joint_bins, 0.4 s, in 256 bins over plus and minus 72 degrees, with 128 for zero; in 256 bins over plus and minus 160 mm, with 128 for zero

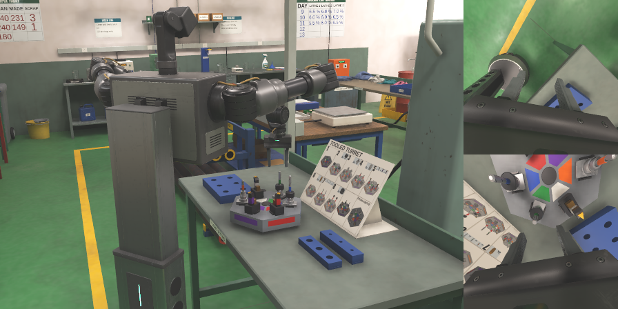R joints 99 27 -113 109 -71 2 147, 489 -203 202, 0 -1 -100, -39 92 -1, 58. L joints 108 55 -120 110 -73 5 -142, 469 401 233, 0 0 -100, 96 -27 0, 58. Torso joints 896. Base. Camera -1162 -922 751, 84 48 -27, 49 -87 -2

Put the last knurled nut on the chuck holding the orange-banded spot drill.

121 109 122 97 137 132 65 135 128 128 128 129 128 128 128 133 128 128 128 128
